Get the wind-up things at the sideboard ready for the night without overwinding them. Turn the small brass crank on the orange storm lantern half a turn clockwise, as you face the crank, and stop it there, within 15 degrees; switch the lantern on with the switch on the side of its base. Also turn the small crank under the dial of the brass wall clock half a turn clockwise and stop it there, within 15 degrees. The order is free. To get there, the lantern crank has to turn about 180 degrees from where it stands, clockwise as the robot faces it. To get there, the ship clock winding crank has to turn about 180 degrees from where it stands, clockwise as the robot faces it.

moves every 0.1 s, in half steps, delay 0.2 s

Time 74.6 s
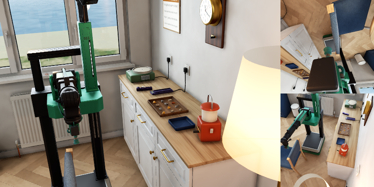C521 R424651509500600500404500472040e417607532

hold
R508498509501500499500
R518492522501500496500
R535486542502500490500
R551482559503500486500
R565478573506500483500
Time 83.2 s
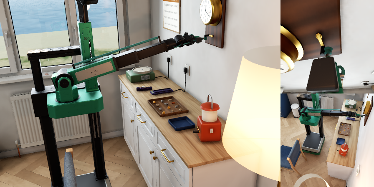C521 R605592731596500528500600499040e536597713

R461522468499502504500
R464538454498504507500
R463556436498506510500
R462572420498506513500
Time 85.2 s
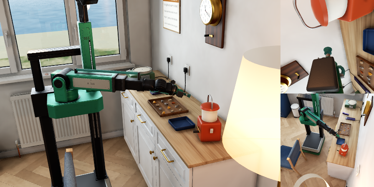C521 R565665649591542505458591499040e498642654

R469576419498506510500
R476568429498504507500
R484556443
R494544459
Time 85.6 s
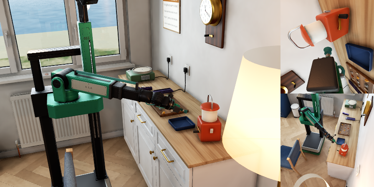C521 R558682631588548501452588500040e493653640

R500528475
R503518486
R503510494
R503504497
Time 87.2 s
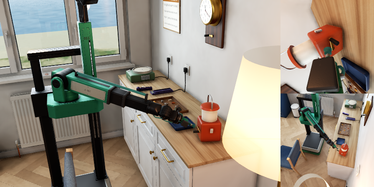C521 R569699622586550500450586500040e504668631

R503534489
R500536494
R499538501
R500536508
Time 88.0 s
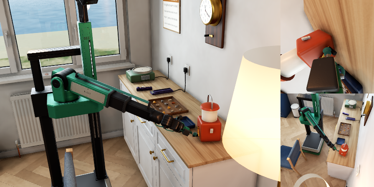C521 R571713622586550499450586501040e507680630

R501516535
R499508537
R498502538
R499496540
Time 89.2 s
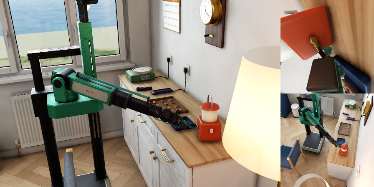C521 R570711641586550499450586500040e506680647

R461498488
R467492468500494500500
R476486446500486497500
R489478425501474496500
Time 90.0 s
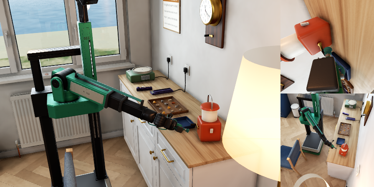C521 R560707623586548518453588491040e496676627

R559480432501466496500
R575484445501466496500
R583488462501470496500
R574492479501478496500
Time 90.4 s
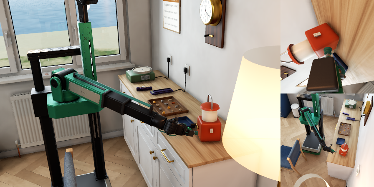C521 R571702607580545541460589480040e509674602

R557498493500484497500
R540500498500490500500
R525500500500494500500
R513500502
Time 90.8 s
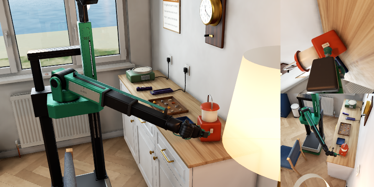C521 R586701603573543553465590475040e528674590

R506498500
R503498500500498500500
R501500499
hold
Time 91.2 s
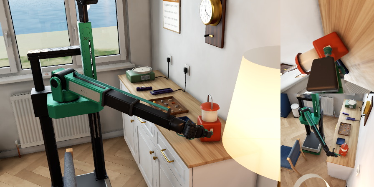C521 R589701603572543554466590474040e532675589

hold
R511502509
R521506516
R522506523501502499500
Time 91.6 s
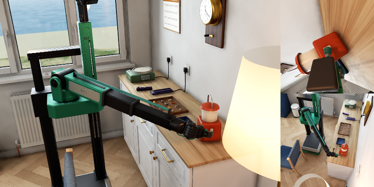C521 R589701603572543555466590474040e533675588

R518504527
R511502526
R504502524
R501500521
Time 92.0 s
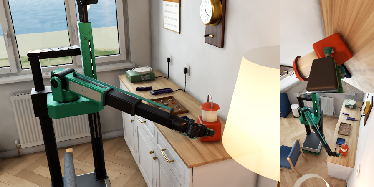C521 R593702608572542555466591475040e537676593

R501498518
R500500511
R499500501
R497498486
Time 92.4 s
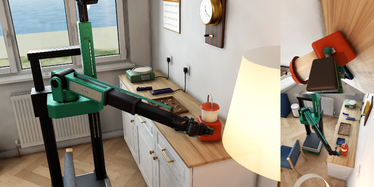C521 R594702612573542555466591475040e537676597

R495490472
R487474460500504500500
R475456457499510501500
R464438460499520501500
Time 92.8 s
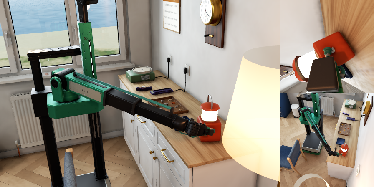C521 R593700608573542554466591475040e537675594

R457424469499526501500
R455422479499526504500
R459430486499524504500
R469444491499518501500
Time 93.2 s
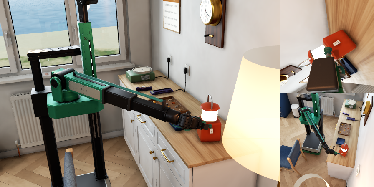C521 R585686601579544542461590480040e527663592

R477460497500512500500
R486472497
R490484498500504500500
R494492500
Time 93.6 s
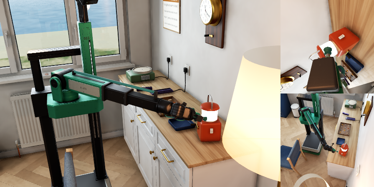C521 R579675599583545532458589484040e517651596

R497494500
hold
hold
hold
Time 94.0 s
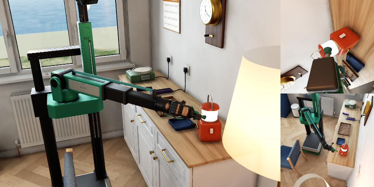C521 R577673599584545531458589485040e516649596

hold
hold
hold
hold
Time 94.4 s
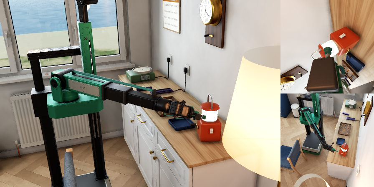C521 R577673599584545531458589485040e516649596

hold
hold
hold
hold
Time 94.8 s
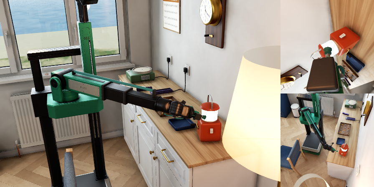C521 R577673599584545531458589485040e516649596

hold
hold
hold
hold
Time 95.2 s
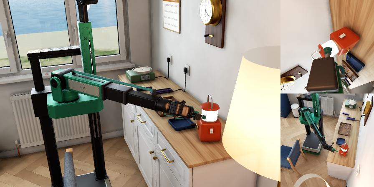C521 R577673599584545531458589485040e516649596

hold
hold
hold
hold
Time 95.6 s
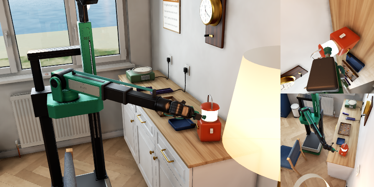C521 R577673599584545531458589485040e516649596

done
